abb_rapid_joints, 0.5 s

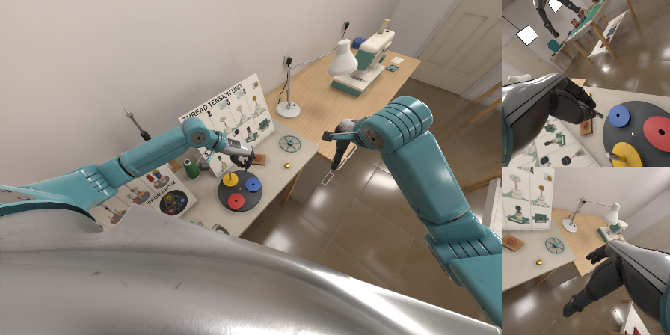R joints 43 24 -44 120 21 -105 51, 456 -123 1143, 0 0 -100, 100 0 0, 96, tips 15 -12 123, 21 106 124, 4 106 125. L joints 23 43 -38 110 62 -56 -22, 406 146 1016, 6 -10 -99, -50 86 -12, 0, tips 15 -39 124, 24 -53 126, 6 -55 125. Torso joints 489. Base. Head 17 58. Camera 89 21 1532, 51 16 -84, 30 -95 0
T_ROB_R: MoveAbsJ [43.3,24.1,-43.6,119.7,21.3,-105.0,50.8], vmax, fine, tool0;
T_ROB_R: g_MoveTo 96.0;
T_ROB_R: Set_thumb [15.0,-12.0,123.1];
T_ROB_R: Set_index [21.2,105.6,124.3];
T_ROB_R: Set_middle [4.0,106.3,125.3];
T_ROB_L: MoveAbsJ [22.6,43.0,-38.3,110.2,61.9,-56.1,-21.9], vmax, fine, tool0;
T_ROB_L: g_MoveTo 0.0;
T_ROB_L: Set_thumb [14.8,-39.1,124.4];
T_ROB_L: Set_index [24.4,-53.3,125.9];
T_ROB_L: Set_middle [6.0,-54.6,125.4];
Set_torso [488.6];
Set_base [0.0,0.0,0.0];
Set_head [17.4,57.5];

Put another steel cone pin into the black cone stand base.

T_ROB_R: MoveAbsJ [43.2,24.1,-43.5,119.7,21.4,-105.0,50.8], vmax, fine, tool0;
T_ROB_L: MoveAbsJ [18.3,35.2,-42.6,102.1,49.6,-47.9,-19.0], vmax, fine, tool0;
T_ROB_L: g_MoveTo 0.4;
T_ROB_L: Set_thumb [15.2,-45.5,122.6];
T_ROB_L: Set_index [22.5,-48.8,123.9];
T_ROB_L: Set_middle [5.9,-50.7,124.1];
Set_base [-0.1,0.0,0.0];
